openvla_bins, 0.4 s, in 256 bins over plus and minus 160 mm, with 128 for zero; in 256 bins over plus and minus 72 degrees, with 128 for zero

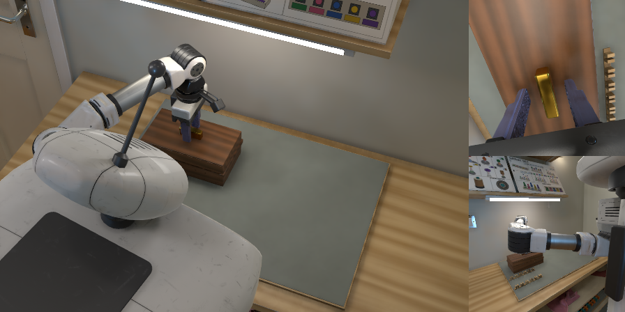R -109 -66 1649, -2 66 75, -37 69 -62, 45. Base. Camera 1303, 1 -66 -75

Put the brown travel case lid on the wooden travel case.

128 102 82 128 128 128 103 128 128 128
